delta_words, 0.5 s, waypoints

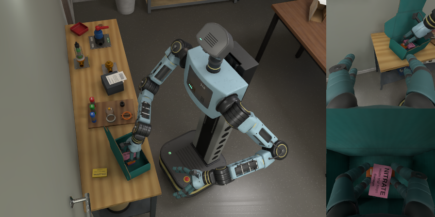R -124 1415 680, -38 90 -22, -50 0 86, 43, tips 19 -30 131, 19 30 131, -19 29 131, -19 -29 131. L 127 1309 496, -89 45 0, 0 0 100, 111, tips 19 63 131, 19 -64 131, -19 -64 131, -19 64 131. Base. Camera 1470, 4 82 57, 100 -5 0

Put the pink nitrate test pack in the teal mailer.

R up 15 open 16t500492500i500508500m500508501r500493501 L left 61 down 10 away 9 tipnear 4 cw 11 tipright 3 close 43t500477500i500522500m500522500r500478500 B500500500
